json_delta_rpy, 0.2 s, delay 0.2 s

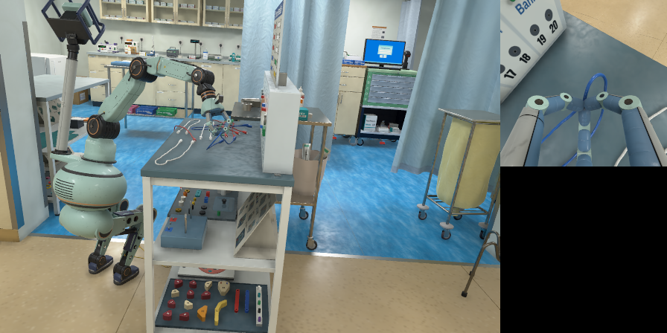R -82 -698 952, -27 -51 -82, -53 79 -31, 2, tips 0 -8 133, 9 5 133, -7 5 133. Base. Camera -1361 -1421 1336, 86 39 -33, 43 -90 7

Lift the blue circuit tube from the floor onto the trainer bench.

{"arm": {"position": {"x": -17.4, "y": -4.4, "z": -16.2}, "rotation": {"roll": 2.1, "pitch": -0.6, "yaw": -2.1}, "grip": 0.00}}
